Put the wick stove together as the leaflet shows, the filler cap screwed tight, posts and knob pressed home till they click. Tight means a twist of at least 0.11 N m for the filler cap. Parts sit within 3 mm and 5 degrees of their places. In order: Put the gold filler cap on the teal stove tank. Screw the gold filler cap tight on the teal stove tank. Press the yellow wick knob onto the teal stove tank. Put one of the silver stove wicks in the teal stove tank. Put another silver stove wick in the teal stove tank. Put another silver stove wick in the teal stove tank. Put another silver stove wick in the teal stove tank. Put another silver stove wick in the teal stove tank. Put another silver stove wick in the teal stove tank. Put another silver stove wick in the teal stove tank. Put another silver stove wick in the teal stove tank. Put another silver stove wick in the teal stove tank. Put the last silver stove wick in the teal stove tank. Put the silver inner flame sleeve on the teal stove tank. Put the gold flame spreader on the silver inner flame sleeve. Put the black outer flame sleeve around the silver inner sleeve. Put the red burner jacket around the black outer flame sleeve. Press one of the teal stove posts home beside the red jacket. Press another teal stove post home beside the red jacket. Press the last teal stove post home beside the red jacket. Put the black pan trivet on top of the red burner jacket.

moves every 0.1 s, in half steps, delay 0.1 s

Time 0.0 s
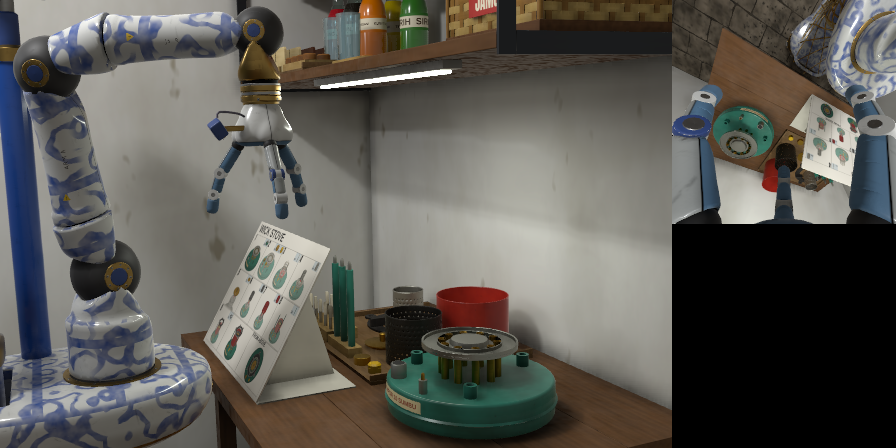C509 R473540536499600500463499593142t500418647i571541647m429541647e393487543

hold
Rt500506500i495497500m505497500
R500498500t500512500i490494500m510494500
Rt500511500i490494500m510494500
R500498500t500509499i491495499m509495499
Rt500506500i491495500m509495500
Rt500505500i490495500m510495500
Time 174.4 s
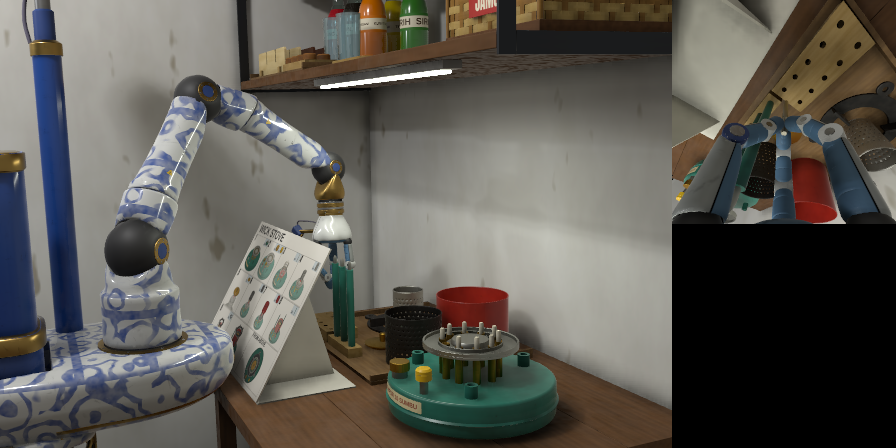C509 R500595661501599489588505548002t500491646i508505646m492504646e436499634

R596456474500526506500
R594466454498528506500e572542504
R588476435498530506500e571540496
R578482424498532504500
R569484413500534502500
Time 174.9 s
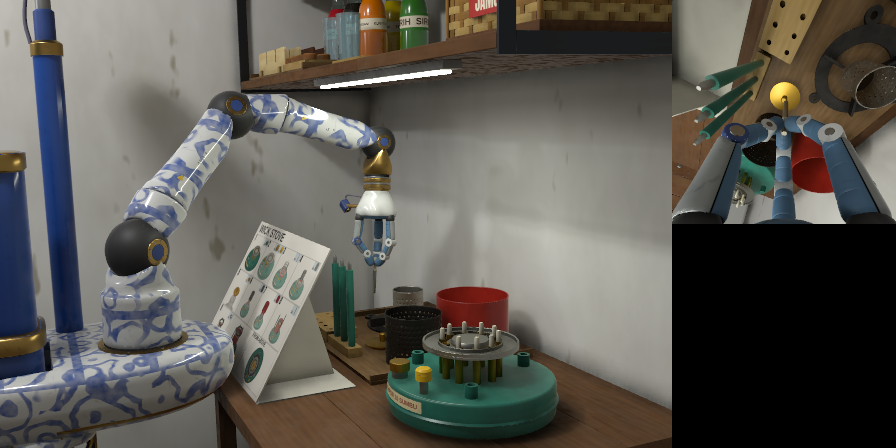C509 R523585651492599488596511525002t500491646i508505646m492504646e454508633

R560486407498536502500
R552488402498536502500
R546488399496536502500
R539490397496536500500
R533490394496536498500
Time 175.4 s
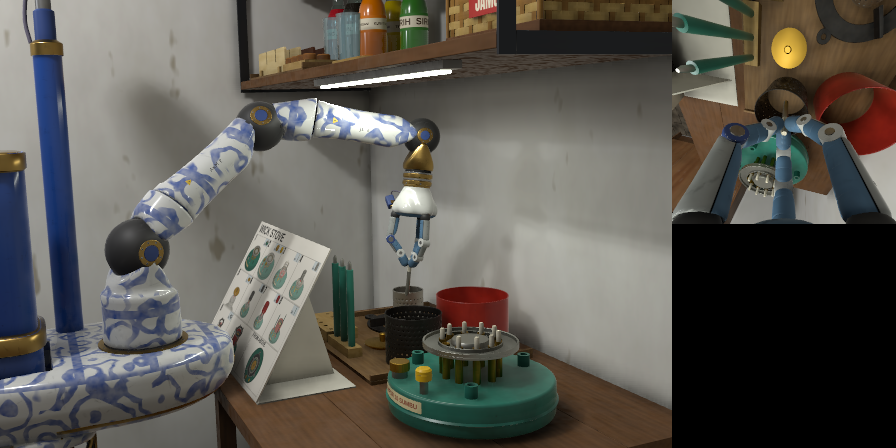C509 R538581626486598489599513492002t500491646i508505646m492504646e467513623

R527490392496536498500
R523490392496536498500i488492492m512494493e525508462
R519490391496534496500e523506464
R513488391496532496500
R507488390498530496500
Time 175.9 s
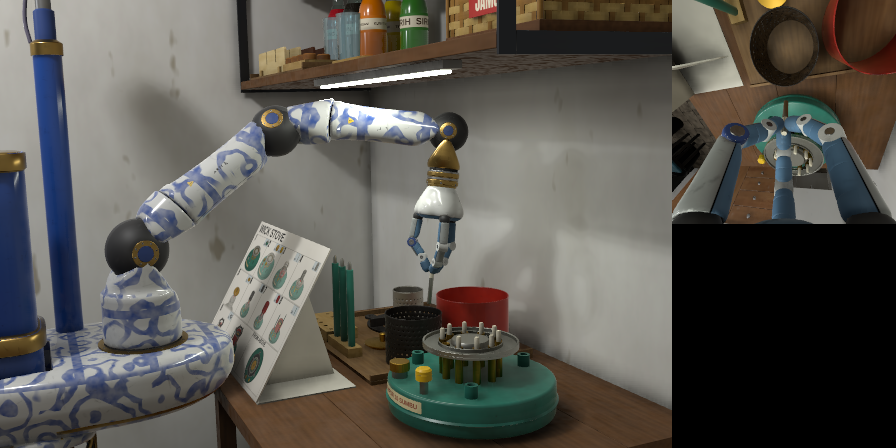C509 R545579597486599491591510461002t500491646i508505646m492505646e474514612

R505490390498528494500
R501490390498526494500
R495490389498522494500
R491494389498516494500
R490506407498510496500
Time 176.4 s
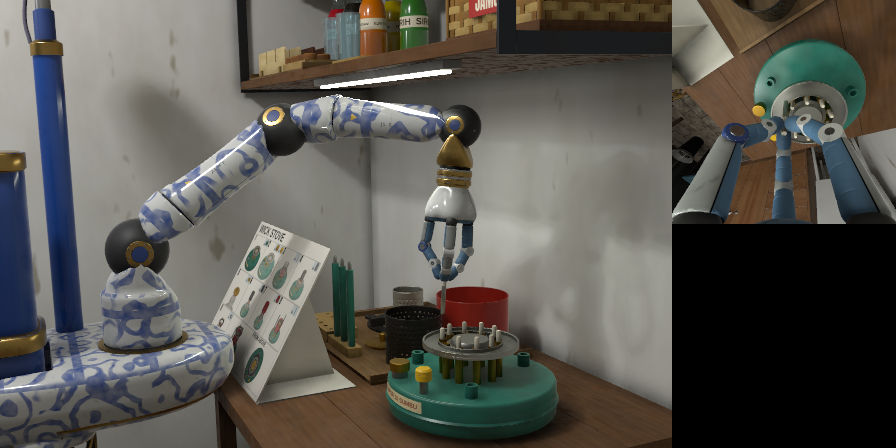C509 R545576568489599494580505440002t500491646i508505646m492505646e476513599

R489524437498506498500
R493528467
R497514488
hold
hold
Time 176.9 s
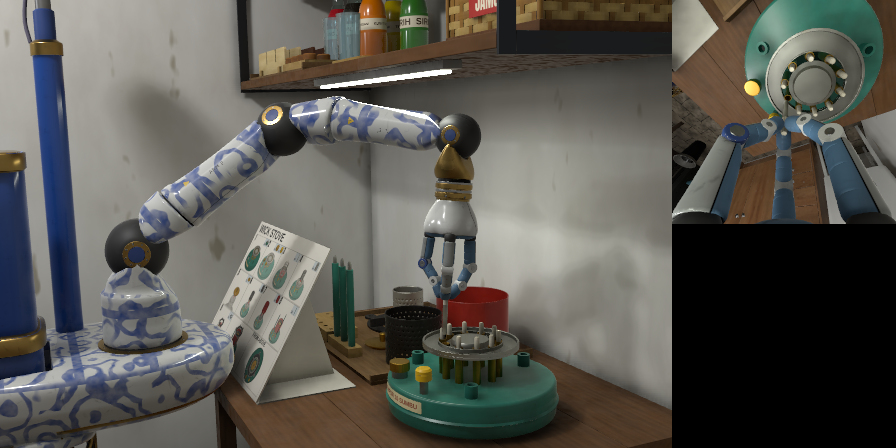C509 R543580556490599494578504437002t500491646i508505646m492505646e477513595

hold
R500512500500500498500e503504508
R500522500
R500524500500500498500
R500522500
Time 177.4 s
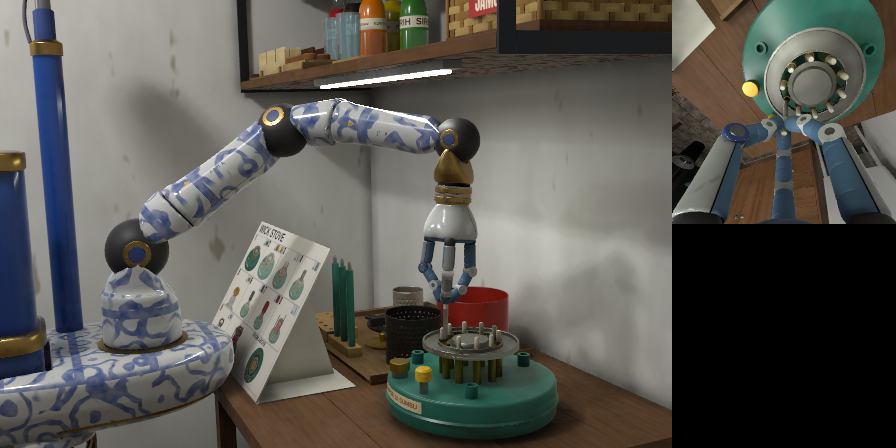C509 R544583556491599494578503437002t500491646i508505646m492505646e477514597

R500522500
R500528502
R500538502
R498544500
R498548500
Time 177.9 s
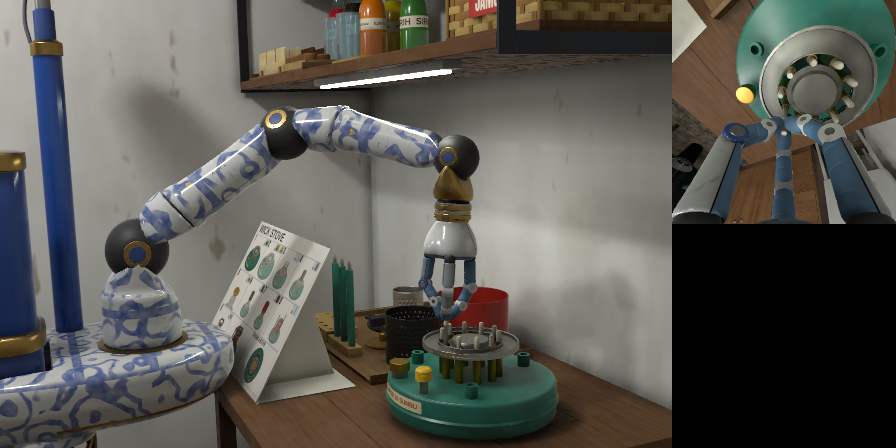C509 R543592556491599494578503437002t500491646i508505646m492505646e479516598

R498544500
R498528500
hold
hold
hold
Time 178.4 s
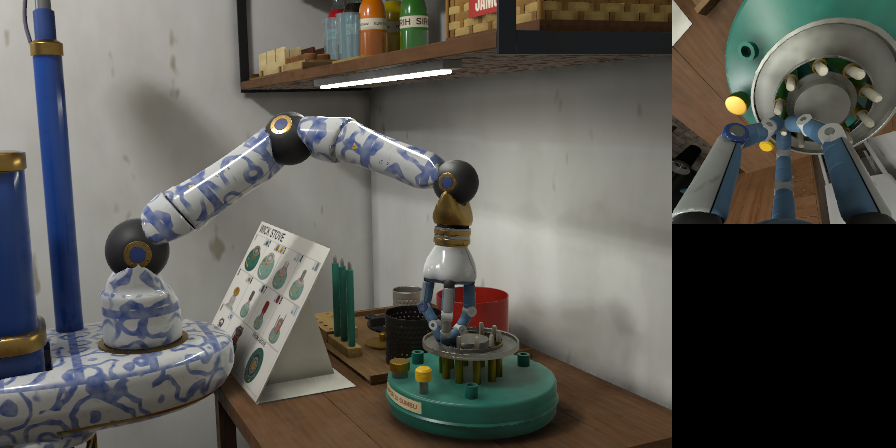C509 R543599556491599494578503437002t500491646i508505646m492505646e480517598

R500498500t500508496i491494494m509495495
R500496500t500503499i497498499m503498499
Rt500499500i501500500m499500500
Rt500499500i501501500m499501500
Rt500498499i501501499m499501499
Rt500498499i502501499m498501499
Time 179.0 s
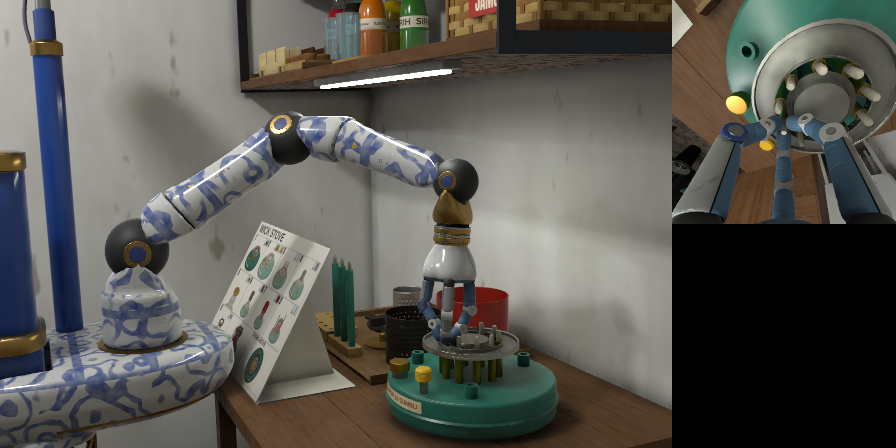C509 R543599556491599494578503437007t500489646i510506646m490506646e480517598

Rt500494500i505503500m495503500
R500496500t500489501i510505501m490506501
R500474502t500484501i514508501m487508501
R499454510t500482500i516509500m485509500
R498458546500496500500t500482500i516510500m484509500
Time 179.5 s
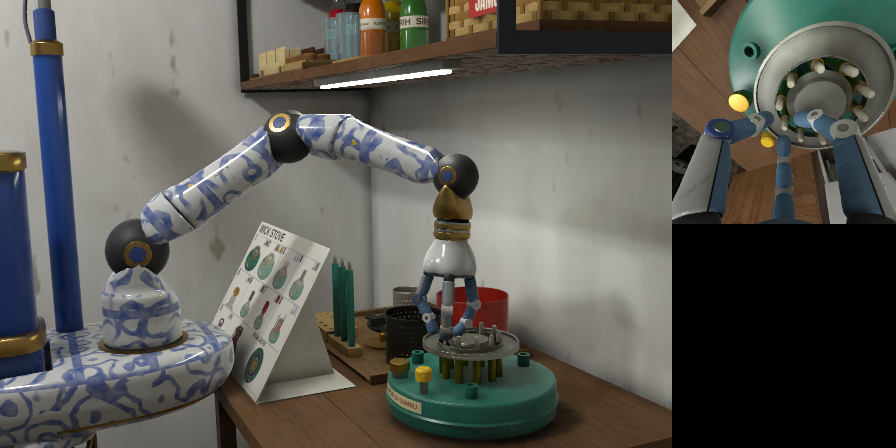C509 R543594557491599494578503437039t500472647i524514646m477514647e478515598

R497478586502494498500t500482500i516510500m483510500
R495494612502492498500t500483500i516509500m483510500e471482560
R494502616502490498500t500488500e473488560
R497508616502486498500e474492554
R497510616504486498500i503502500e474494548
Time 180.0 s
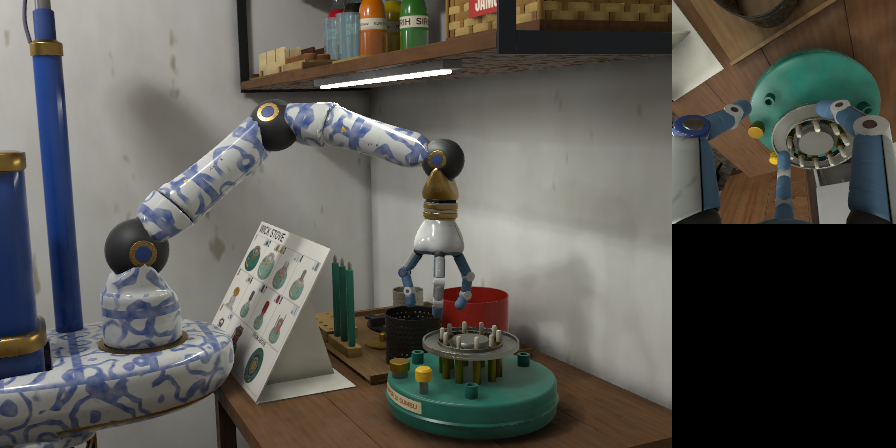C509 R542592584494600494583502444085t500449647i544525646m456526647e471511612

R497510616504484498500
R497510614504484498500
R497510614504482496500
R499510614504482496500
R497510616504482496500
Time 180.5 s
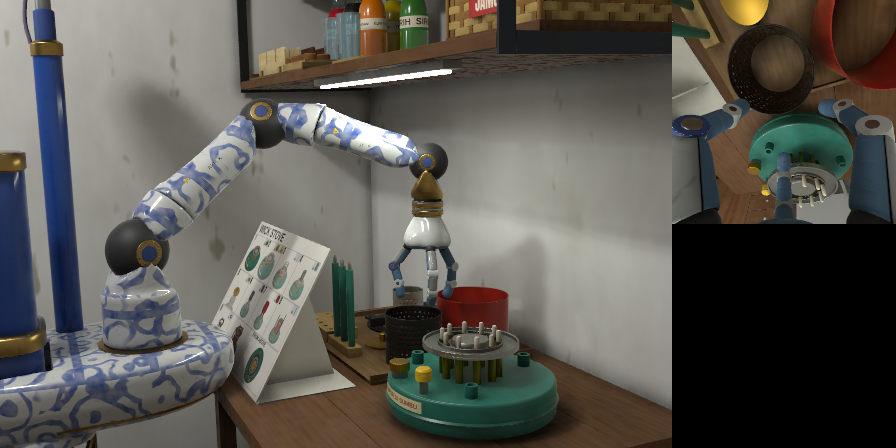C509 R541594614497600496591501458087t500448647i545526647m455526647e465511623

R499510616504482496500
R499510616504482496500e487518541
R499510614504482496500
R497510616502482496500
R497508614502484496500
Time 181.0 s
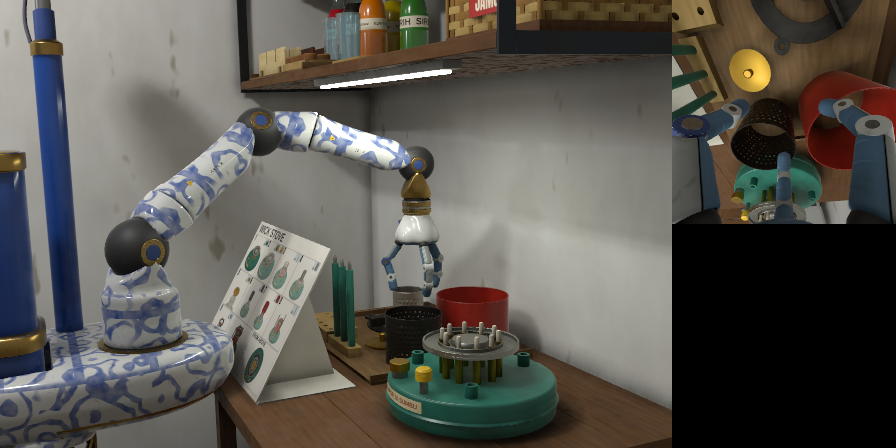C509 R540597645500600498596499473087t500448647i545526647m455526647e462516633

R499508614502486496500
R499510614502486496500
R501510614502488496500
R499512612504490496500
R500518596
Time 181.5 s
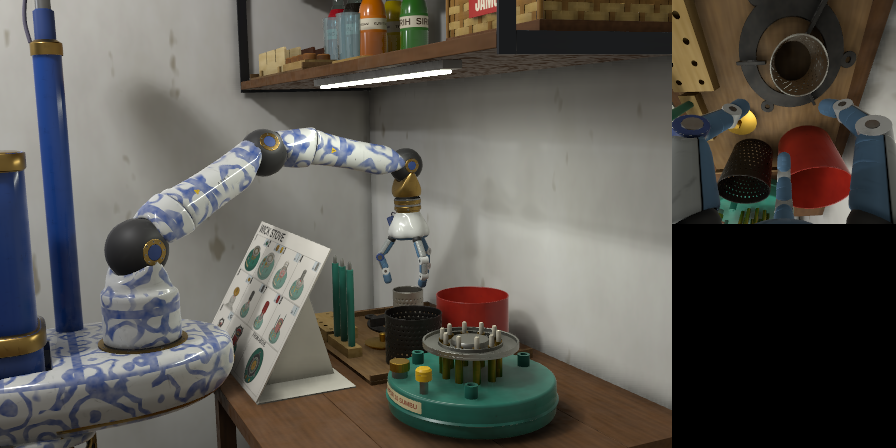C509 R540600675503600500599497484087t500448647i545526647m455526647e465529641

R500522574502496498500
R501516542
hold
hold
hold
